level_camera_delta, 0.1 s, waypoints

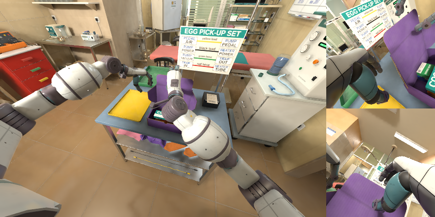R 58 331 575, 12 50 86, 7 -86 50, 60, tips 22 18 153, 30 98 154, 6 98 155. L -122 430 661, 22 97 10, -73 23 -64, 60, tips 21 -18 153, 29 -98 154, 6 -98 154. Base. Head 16 44. Camera 635, 0 69 72, 100 0 0

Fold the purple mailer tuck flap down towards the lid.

R500502502500500500501t500499500m500500500 L499502501500500500501t500500500m500501501 B500500500 E499499
